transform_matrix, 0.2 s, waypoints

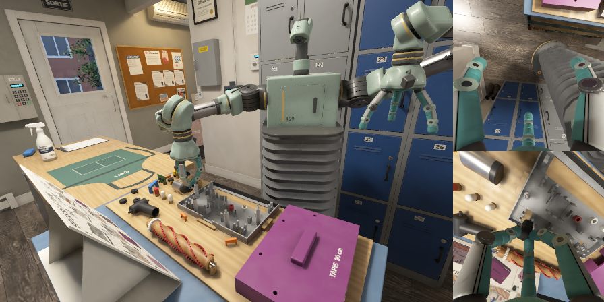R 434 -371 119, -1 -1 -100, 42 91 -1, 11, tips 0 -22 146, 8 5 145, -7 5 145. L 345 225 287, 0 0 -100, 21 -98 0, 142, tips 0 82 147, 71 -41 147, -71 -41 147. Base. Camera 1006 -72 445, -91 -25 -34, -24 97 -7
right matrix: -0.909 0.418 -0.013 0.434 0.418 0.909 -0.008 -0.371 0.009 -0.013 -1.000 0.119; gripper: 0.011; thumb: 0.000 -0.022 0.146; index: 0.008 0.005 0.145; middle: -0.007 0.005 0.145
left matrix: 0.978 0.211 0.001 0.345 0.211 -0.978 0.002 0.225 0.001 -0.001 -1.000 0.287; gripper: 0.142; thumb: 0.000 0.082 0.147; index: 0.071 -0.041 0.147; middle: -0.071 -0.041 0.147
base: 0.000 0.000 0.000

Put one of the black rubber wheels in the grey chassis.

right matrix: -0.908 0.419 -0.006 0.436 0.419 0.908 -0.005 -0.371 0.003 -0.007 -1.000 0.078; gripper: 0.000; thumb: 0.000 -0.010 0.141; index: 0.004 -0.003 0.141; middle: -0.005 -0.002 0.142
left matrix: 0.978 0.211 0.001 0.343 0.211 -0.978 0.002 0.224 0.002 -0.002 -1.000 0.287
